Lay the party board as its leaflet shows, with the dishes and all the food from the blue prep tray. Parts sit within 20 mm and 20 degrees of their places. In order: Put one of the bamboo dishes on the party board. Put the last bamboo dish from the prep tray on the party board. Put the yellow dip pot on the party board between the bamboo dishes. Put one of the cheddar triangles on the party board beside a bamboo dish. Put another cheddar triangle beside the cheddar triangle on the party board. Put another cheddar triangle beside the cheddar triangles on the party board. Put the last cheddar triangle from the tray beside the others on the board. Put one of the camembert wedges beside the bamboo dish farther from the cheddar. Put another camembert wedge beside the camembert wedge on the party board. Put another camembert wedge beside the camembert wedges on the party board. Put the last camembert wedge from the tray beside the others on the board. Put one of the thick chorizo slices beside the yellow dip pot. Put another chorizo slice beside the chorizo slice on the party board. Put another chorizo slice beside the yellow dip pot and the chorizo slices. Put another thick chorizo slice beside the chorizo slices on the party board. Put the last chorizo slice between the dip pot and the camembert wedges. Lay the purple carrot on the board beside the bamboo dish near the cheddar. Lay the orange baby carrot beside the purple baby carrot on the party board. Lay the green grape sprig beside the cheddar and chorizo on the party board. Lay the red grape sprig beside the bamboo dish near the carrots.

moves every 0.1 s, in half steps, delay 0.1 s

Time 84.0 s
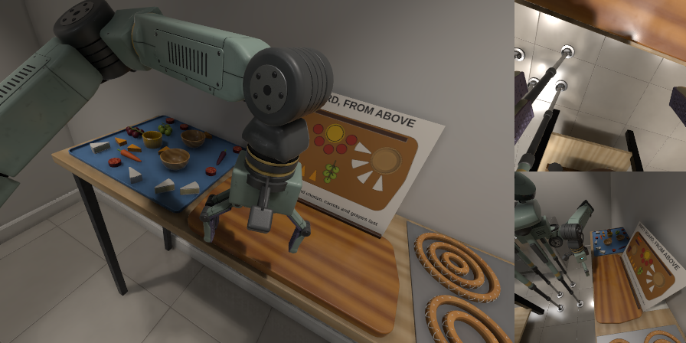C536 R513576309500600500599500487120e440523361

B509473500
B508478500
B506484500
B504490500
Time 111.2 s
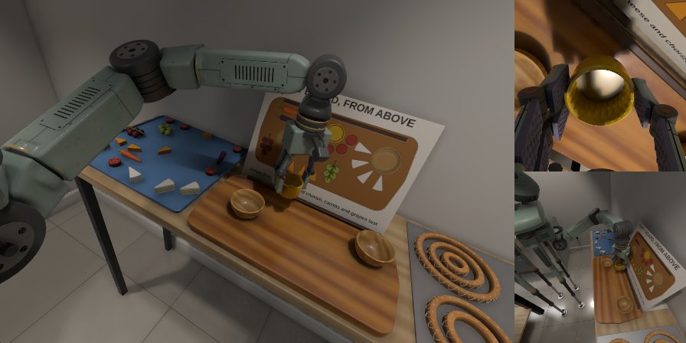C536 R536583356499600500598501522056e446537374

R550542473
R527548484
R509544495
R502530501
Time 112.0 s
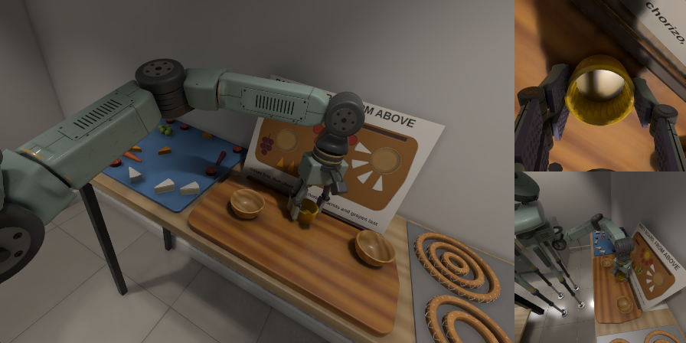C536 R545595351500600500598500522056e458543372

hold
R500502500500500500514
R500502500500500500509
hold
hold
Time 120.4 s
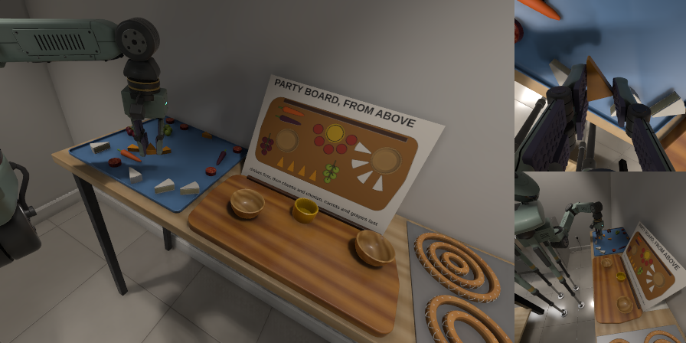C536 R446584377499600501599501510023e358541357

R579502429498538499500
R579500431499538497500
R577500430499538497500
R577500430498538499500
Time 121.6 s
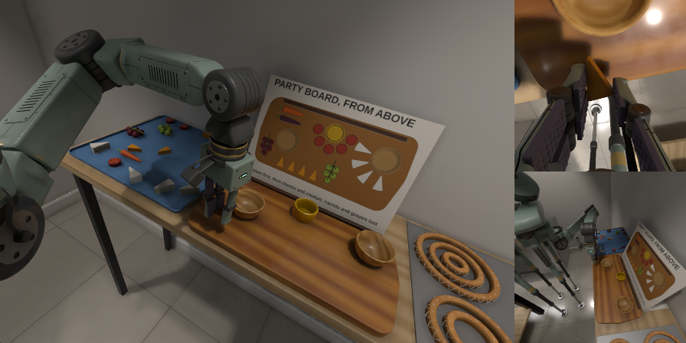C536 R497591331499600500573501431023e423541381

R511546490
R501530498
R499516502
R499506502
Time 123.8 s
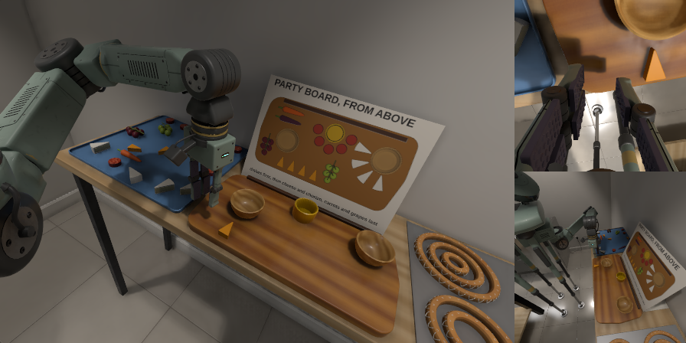C536 R484585344500600499578499438031e407544381

R424500573502484501500e389490464
R424500573502484501500e400504464
R422500576499482502500e405502458
R425502575499484502500e413492450
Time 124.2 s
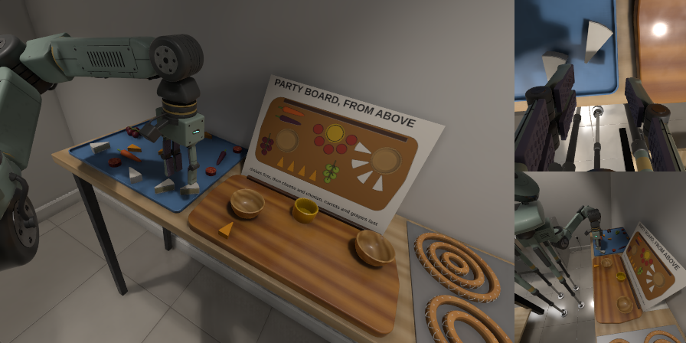C536 R467585360501600500585499448047e382546375

R426500574502484501500e424502454
R425500575502482501500e432498451
R425500575502482501500e440488448
R426498574502484501500e450496457
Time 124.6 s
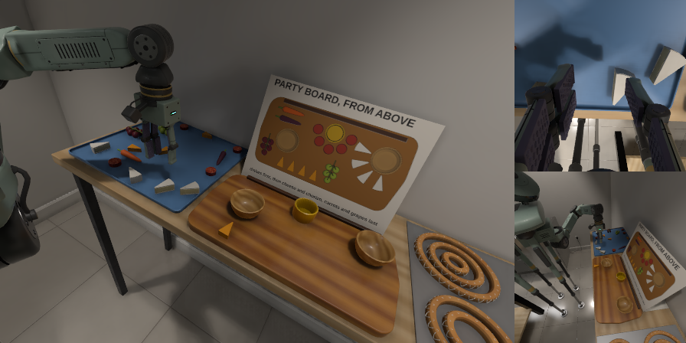C536 R450585377501600499592499460047e365546364

R423500575502484501500e459508465
R423502575501484503500e466496464
R427502572501484503500e472480460
R429506571502484501500e479490470
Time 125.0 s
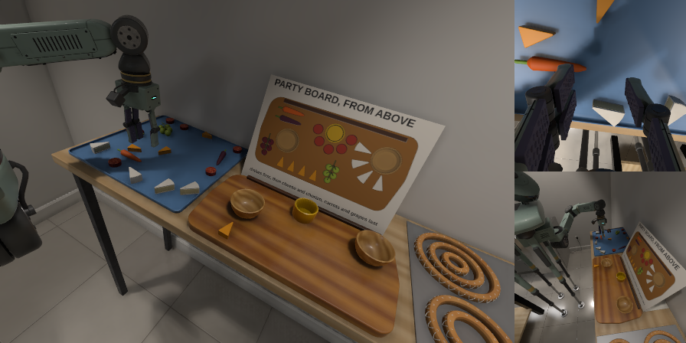C536 R433585393500600499596500471047e355545355

R437520563502486501500
R454534547500490500500
R475538526502494501500
R490532511502496501500
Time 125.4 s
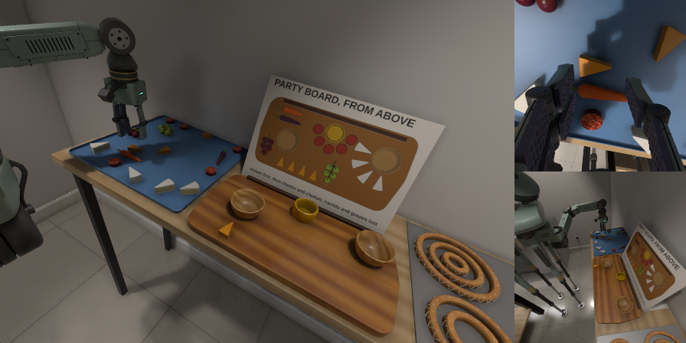C536 R420591405500600499598500481047e350548351

R501516503
R502506501
hold
hold
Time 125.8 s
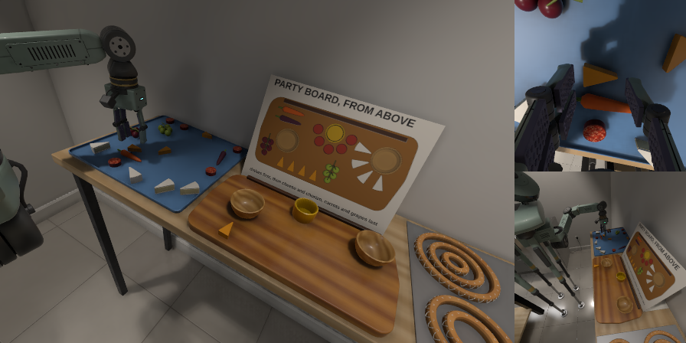C536 R420594406500600500598500482047e350549351

R501500498500502500500
R501502498500504500500
R501512498500504500500
R501524498500504500500
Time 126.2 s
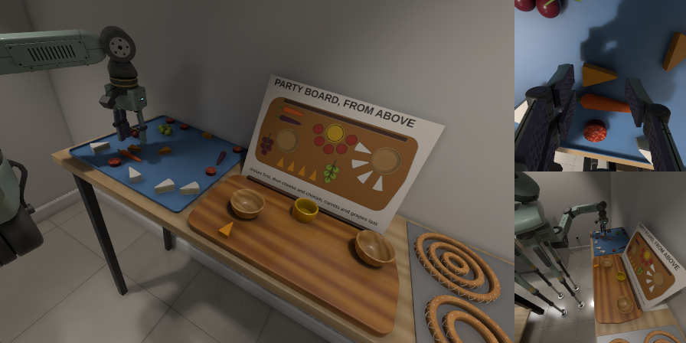C536 R420594405500600500598500480047e350549351

R500534500
R500536500
R500526500
R500514500
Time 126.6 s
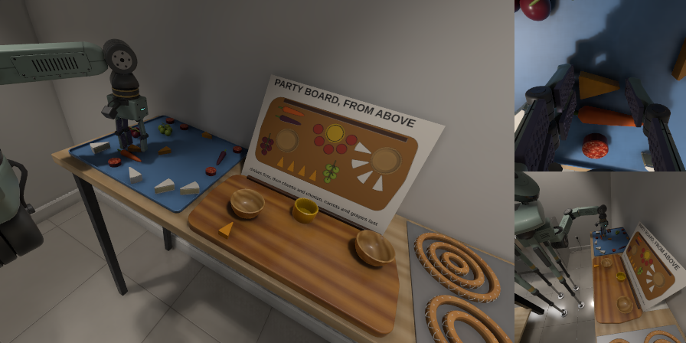C536 R420601405500600500598500478047e349553351

R500506500
hold
hold
R500500500500500500485
hold
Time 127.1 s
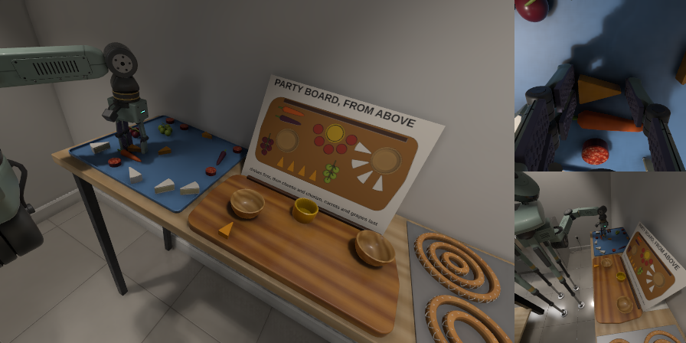C536 R420602405500600500598500478047e349554351

hold
hold
hold
hold
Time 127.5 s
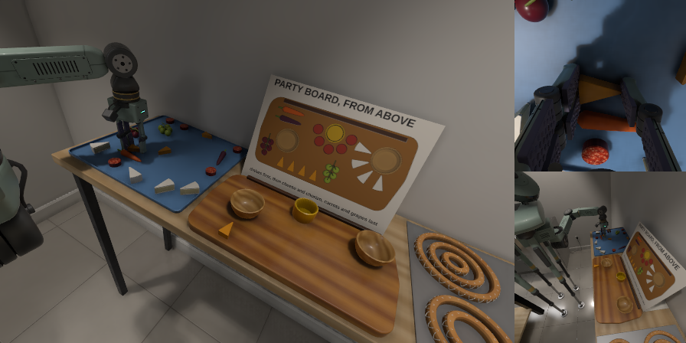C536 R420603405500600500598500479038e349554351

R500500500500500500493
R500500500500500500504
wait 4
R500486500
R501472498
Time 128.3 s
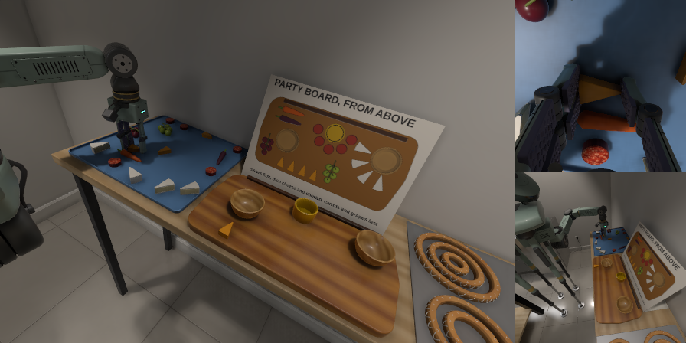C536 R420602405500600500598500479038e349553351

R501454498
R504442497500498500500
R518440484500492500500
R536446466500484500500
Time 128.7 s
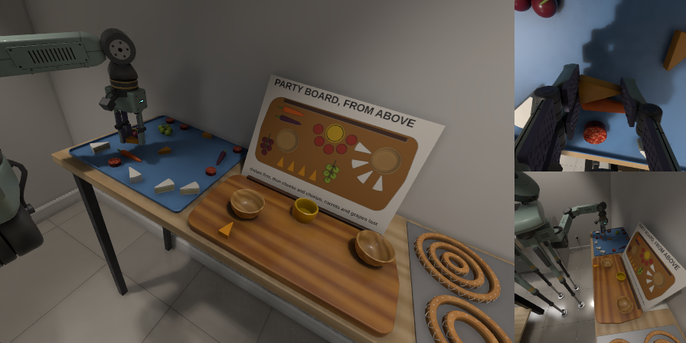C536 R420593405500600500598500479038e350549351

R556464451500476500500
R571480438500470500500
R579492431498466499500e532454508
R580498427498466499500e535472521
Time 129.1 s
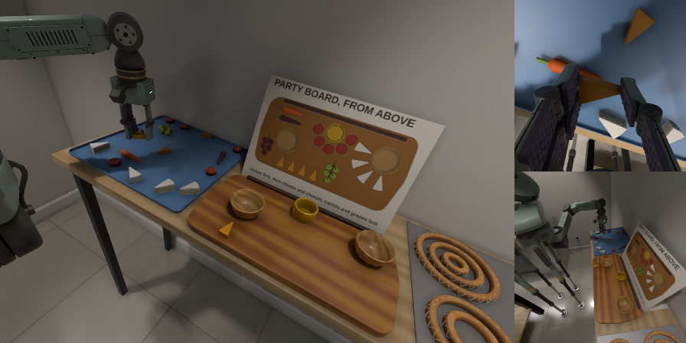C536 R434584393500600501600500500038e356537352

R579500431498466499500e538492533
R580502432498466499500e544500543
R579500429498466499500e551500546
R580500427501466498500e560504550
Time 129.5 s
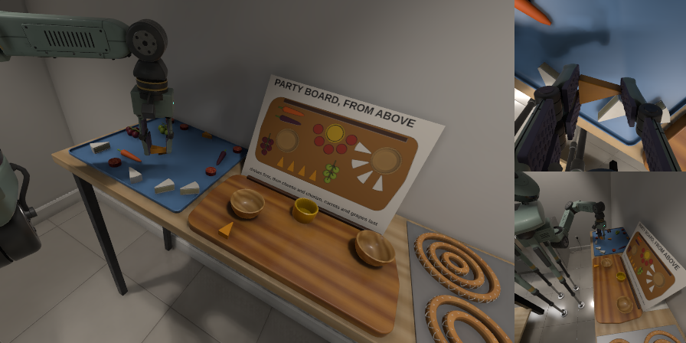C536 R452584377499600500597501526038e366536361

R579500431501466498500e569508552
R580502432498466499500e576504549
R581502430498466499500e586504547
R579500431498466499500e592506543
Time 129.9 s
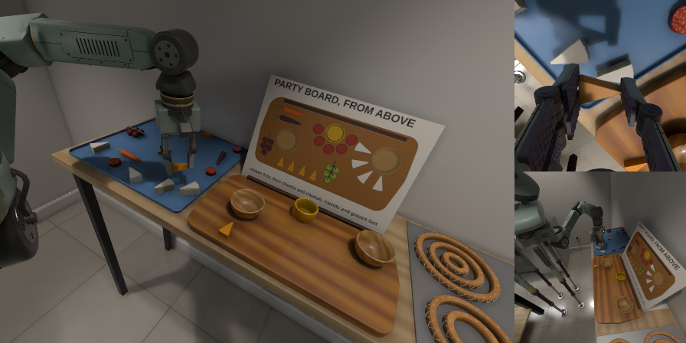C536 R468584364499600501588500547038e379536369

R579500431499466497500e598502537
R581500430499464497500e607502530
R579500431500464500500e610506525
R579500431500466500500e613500513
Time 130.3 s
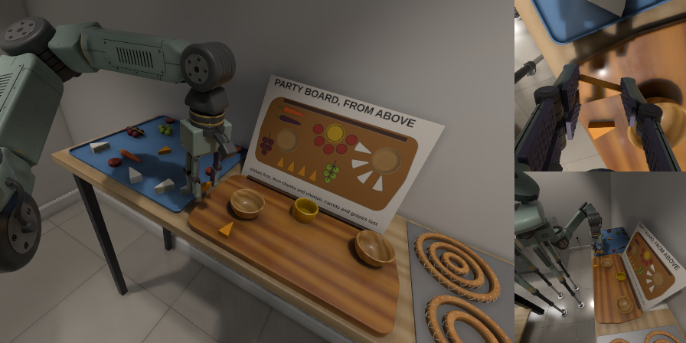C536 R485584348500600500573500568038e401536377

R579500431501466498500e610500505
R574502435499468497500e600502498
R559508448499474497500e580502493
R538516465501482498500e554510497
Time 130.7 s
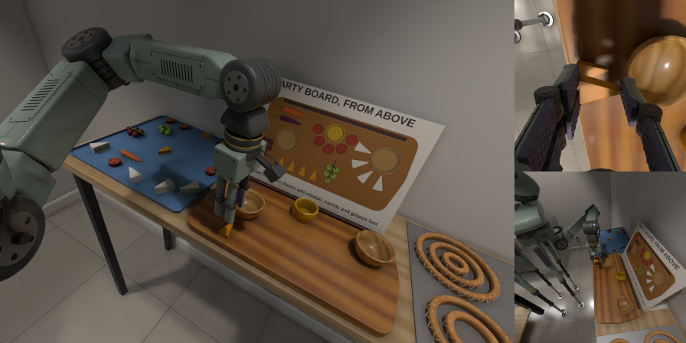C536 R502585333499600500553500585038e426536379

R519530482e536534508
R507544494498498499500e516540514
R502550501e504530511
R499544502e502520505
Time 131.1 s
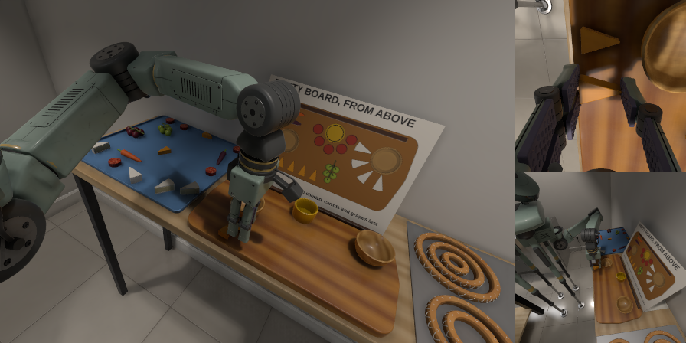C536 R508591328500600500546500589038e434541380

R500530500
R500516500
hold
R500502500
